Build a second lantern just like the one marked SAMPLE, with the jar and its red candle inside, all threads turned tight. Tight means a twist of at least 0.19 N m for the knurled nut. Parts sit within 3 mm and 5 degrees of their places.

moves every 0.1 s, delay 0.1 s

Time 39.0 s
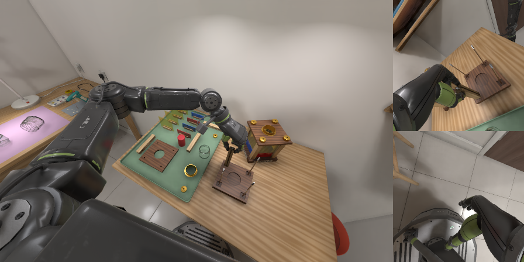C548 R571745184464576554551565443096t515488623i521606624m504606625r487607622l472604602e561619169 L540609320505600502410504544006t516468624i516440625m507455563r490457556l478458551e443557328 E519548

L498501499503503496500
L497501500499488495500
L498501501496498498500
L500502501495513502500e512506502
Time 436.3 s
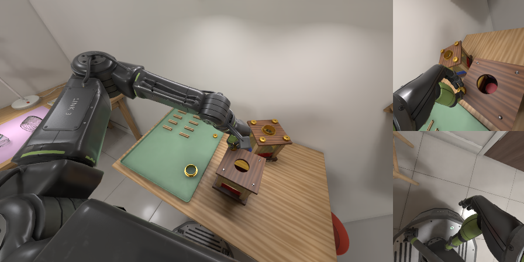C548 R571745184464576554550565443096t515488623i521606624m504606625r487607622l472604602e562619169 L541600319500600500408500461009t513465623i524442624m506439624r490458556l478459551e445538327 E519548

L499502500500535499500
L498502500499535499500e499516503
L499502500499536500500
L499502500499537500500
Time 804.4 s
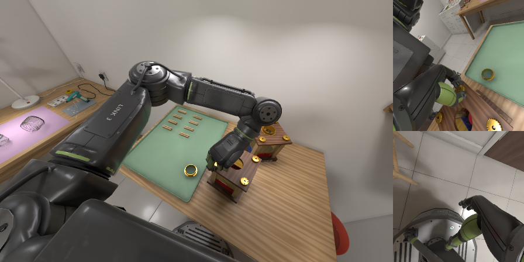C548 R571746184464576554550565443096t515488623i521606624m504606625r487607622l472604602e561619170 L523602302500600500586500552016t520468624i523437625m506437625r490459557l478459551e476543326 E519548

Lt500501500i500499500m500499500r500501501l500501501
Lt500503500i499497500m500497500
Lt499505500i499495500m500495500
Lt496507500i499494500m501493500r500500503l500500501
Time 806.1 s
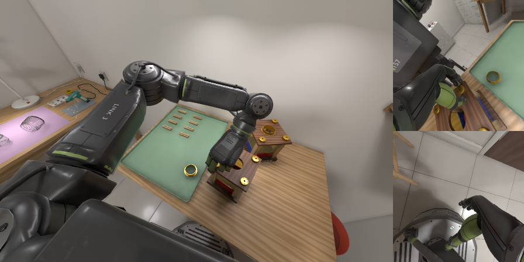C548 R571746184464576554550565443096t515488623i521606624m504606625r487607622l472604602e561619169 L523602302499600500566500575031t515476624i524431626m506430625r490460566l479461560e472543327 E519548

L499499501500484499500
L499500500500492500500
hold
hold
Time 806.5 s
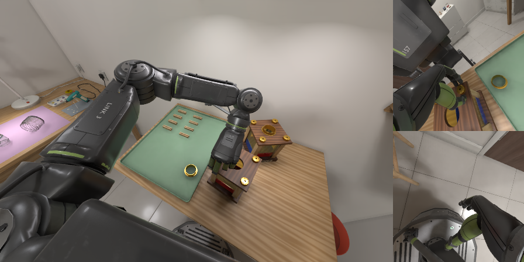C548 R571745184464576554550565443096t515488623i521606624m504606625r487607622l472604602e561619169 L523602302500600501549500587031t515476624i524431626m506430625r490460566l479461560e467543328 E519548

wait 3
L498499501t500495501i500505500m500505501
Lt500490501m500510501
Lt500493500i500506500m500505500
Lt500494500i500506500
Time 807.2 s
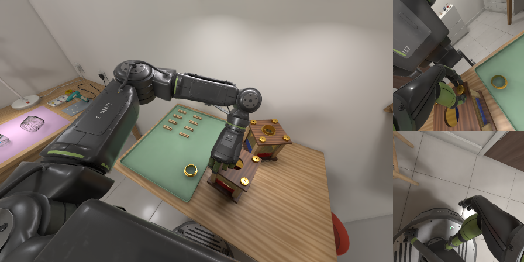C548 R571745184464576554550565443096t515488623i521606624m504606625r487607622l472604602e561619169 L523602302500600500549500587023t515472625i524434626m506434626r490460566l479461560e466543328 E519548

Lt500491497i499504499m500506497l500500499
Lt502476491i498510496m499514494r500500498l500500498
Lt502473489i498511495m499515494r500500497l501500497
L500499500499505500500t502477492i498510497m499513495
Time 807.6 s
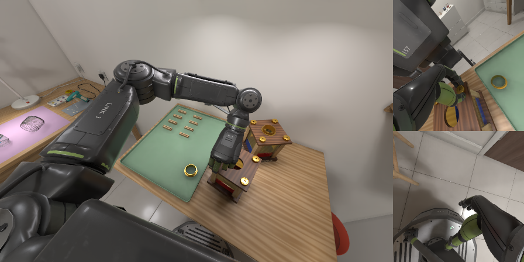C548 R571745184464576554550565443096t515488623i521606624m504606625r487607622l472604602e561619169 L522602302500600500549500587018t516469625i524437625m506436626r490460565l479461559e466543328 E519548

L500499499499511500500t502477491i498510497m500514494r500500497l501499497
L499499499500514500500t501476491m500515494r500500497
L499499499501514500500t500477491m500514494l500500498e510496498
L499499500500514500500t499475490i499512496r500500497l500500498
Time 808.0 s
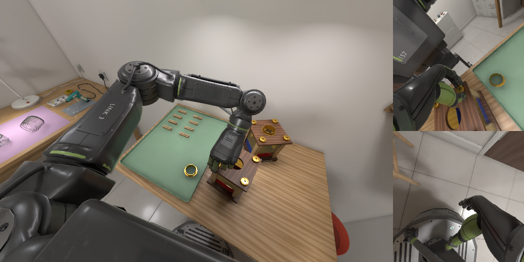C548 R571745184464576554550565443096t515488623i521606624m504606625r487607622l472604602e561619169 L523602302500600500560500580016t518468624i523438625m506437625r491460561l479460555e469544327 E519548

L499499500500514500500t498472489i499513496m499514494l500500498
L499499500500514499500t497470487i498514495m499515493r499499497l500499498
L498499500500514500500t496471488l500499498
L498499500500514500500t495473488i498513495m501513494e508496497
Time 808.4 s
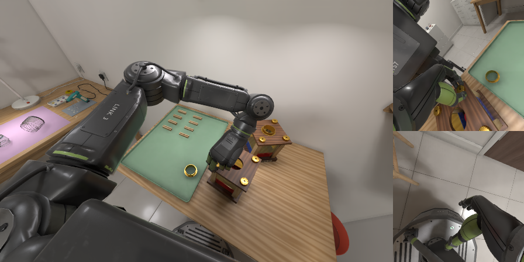C548 R571746184464576554550565443096t515488623i521606624m504606625r487607622l472604602e561619170 L523603302500600500575500566015t520468624i524438625m505438625r490460558l479460553e473543327 E519548

L499499500500513500500t494474489r500499499l500499499
L498499501500508500500t493475490i498513496m501511495l500499499
L498499501r500499499
Lt492475490i498512496r500499499
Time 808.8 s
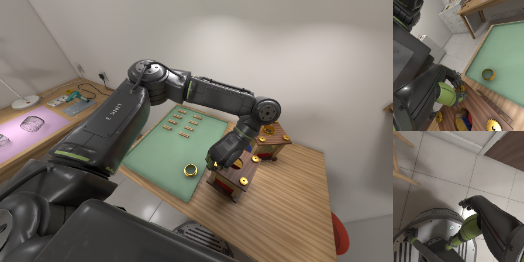C548 R571745184464576554550565443096t515488623i521606624m504606625r487607622l472604602e561619169 L523602302500600500585500552016t520468624i524437625m506438625r490459557l478459551e475542326 E519548

hold
Lt495482494i499509497m500508497
Lt498494498i499503499m500503499
Lt501501500i499499500m500499500
Lt501503500i499497500m500497500
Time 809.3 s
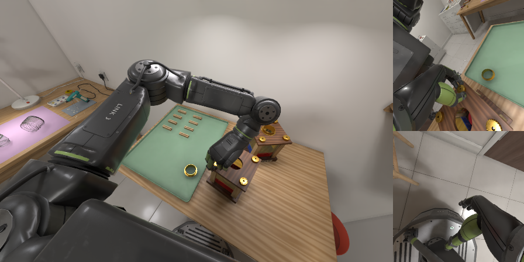C548 R571745184464576554550565443096t515488623i521606624m504606625r487607622l472604602e561619169 L522602302500600500585500552017t519469624i524436625m506438625r490458556l478458551e475542326 E519548

Lt500504500i500495500m500495500
Lt497507500i500493500m500492500r500501504l500501504
Lt496505500i500496500m501494500l500501503
Li500499500m501497500r500501507l501502506
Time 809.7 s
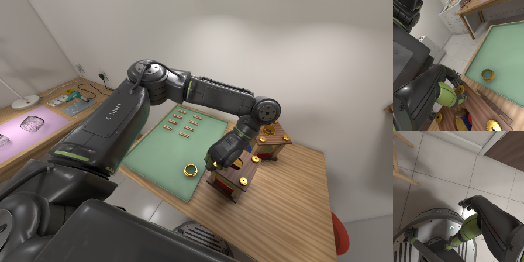C548 R571745184464576554550565443096t515488623i521606624m504606625r487607622l472604602e561619169 L522602302500600500586500552027t519474625i524431625m506433625r490458557l478459552e476542326 E519548

Lt498500500l500501503
Lr500501504l500500503
Lr500500502l500500502
Lr500500502
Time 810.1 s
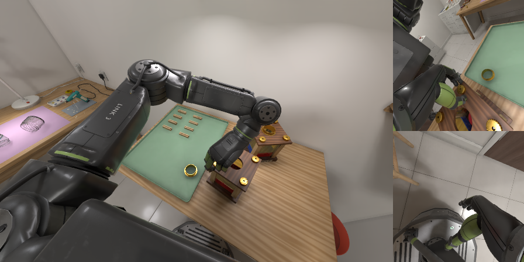C548 R571745184464576554550565443096t515488623i521606624m504606625r487607622l472604602e561619169 L523602302500600500586500552031t516476625i524430625m506430625r490460564l478460557e476542326 E519548

hold
L499499500500499500500l501500501
L499499500500492500500r500500501
L499499501500483500500t499500500
L499500501500474500500
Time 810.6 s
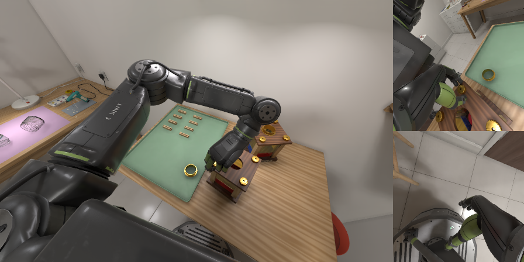C548 R571745184464576554550565443096t515488623i521606624m504606625r487607622l472604602e561619169 L523602302500600500583500556031t516476625i524430625m506430625r490460566l479460559e475542326 E519548

L499500501500470500500e482499504
L499500500500474500500
L499499500500483500500
L499499500500492500500
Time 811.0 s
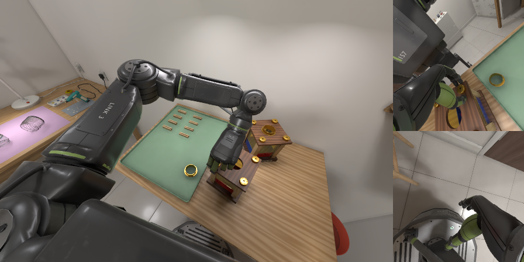C548 R571745184464576554550565443096t515488623i521606624m504606625r487607622l472604602e561619169 L523602302499600500555500584031t515476625i524430625m506430625r490460566l479460559e468543327 E519548

L499499500
hold
L499500500500500499500
hold
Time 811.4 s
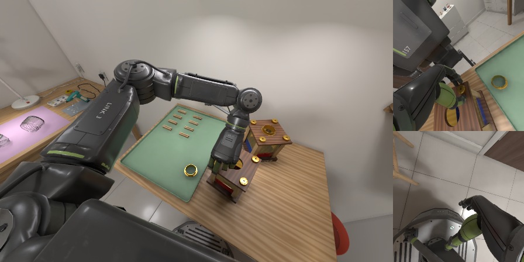C548 R571745184464576554550565443096t515488623i521606624m504606625r487607622l472604602e561619169 L523602302499600500549500587031t515476625i524430625m506430625r490460566l479460559e466543328 E519548

hold
hold
L498499501
L497499502t500494500i500506500m500506500
Lt500495499i500502499m500502499
